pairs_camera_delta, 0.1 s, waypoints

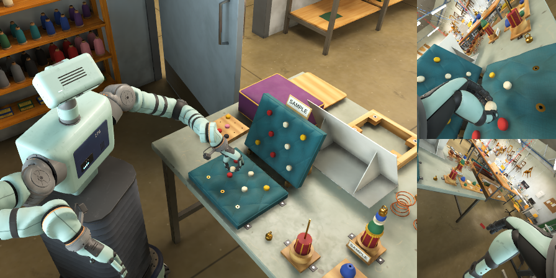R -263 336 1032, 1 74 68, 92 26 -30, 81, tips 13 -10 103, 18 89 104, 3 90 105. L 97 118 1583, 1 73 68, -100 -6 7, 18, tips 13 -24 104, 18 -54 105, 4 -56 105. Base. Camera 1255, -1 -74 -68

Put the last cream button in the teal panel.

R: rotation rx=+0.0 ry=+0.0 rz=-0.1 | L: position x=+10 y=+68 z=-74 rotation rx=-0.4 ry=+6.0 rz=+5.1 grip=-14 thumb thumb_x=+1 thumb_y=-8 thumb_z=-2 index index_x=-1 index_y=+6 index_z=-2 middle middle_x=-1 middle_y=+2 middle_z=-1 | base forward=+1 left=+0 turn_left=+0.0
